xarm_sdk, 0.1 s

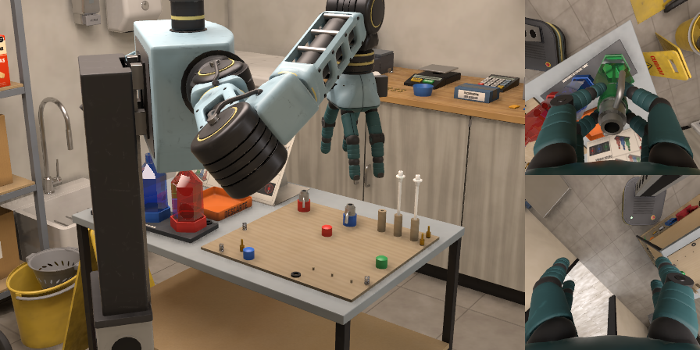R 241 -339 485, 0 0 -100, 0 100 0, 112, tips 19 -66 131, 19 66 131, -19 66 131, -19 -66 131. L -63 744 216, 1 -2 -100, -15 99 -3, 11, tips 22 12 129, 19 -15 130, -19 -13 129, -19 14 130. Base. Camera -155 -1362 839, 23 92 -33, 97 -25 -1
right.set_servo_cartesian([241.1, -339.4, 484.7, -180.0, -0.1, 180.0])
right.set_gripper_position(850)
right.move_thumb(18.6, -65.9, 131.1)
right.move_index(18.6, 65.7, 131.2)
right.move_middle(-18.6, 65.7, 131.2)
right.move_ring(-18.6, -65.7, 131.2)
left.set_servo_cartesian([-62.6, 743.9, 216.5, -178.5, 0.3, -171.3])
left.set_gripper_position(83)
left.move_thumb(21.7, 11.9, 128.6)
left.move_index(18.6, -15.3, 129.8)
left.move_middle(-18.6, -12.7, 129.3)
left.move_ring(-18.6, 14.0, 129.6)
base.move(0.0, 0.0, 0.0)

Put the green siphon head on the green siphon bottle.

right.set_servo_cartesian([240.8, -339.1, 484.9, -179.9, 0.0, 180.0])
left.set_servo_cartesian([-63.3, 743.9, 215.1, -178.5, 0.3, -171.1])
left.set_gripper_position(292)
left.move_thumb(19.7, 28.9, 131.6)
left.move_index(18.6, -28.3, 131.8)
left.move_middle(-18.6, -28.7, 131.3)
left.move_ring(-18.6, 28.0, 131.6)
base.move(0.1, 0.2, 0.0)
